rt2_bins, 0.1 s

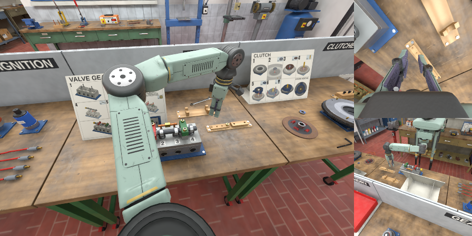R 681 -276 125, -1 1 -100, 79 -62 -1, 25. Base. Head -10 44. Camera 237 -14 544, 71 -12 -69, -17 -98 0

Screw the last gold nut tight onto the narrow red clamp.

0 127 111 120 127 128 153 202 128 128 128 128 128
